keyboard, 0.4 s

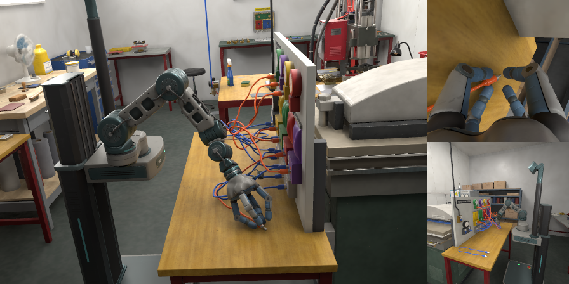R 98 693 1077, 43 69 -58, -28 -51 -81, 34, tips 0 -26 157, 27 0 158, 0 27 158, -26 0 157. Base. Camera 1522, -3 36 93, 100 7 0

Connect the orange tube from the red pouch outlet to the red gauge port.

> f5 x34 thumb 0 16 -10 index -26 0 -16 middle 0 -25 -16 ring 25 0 -15
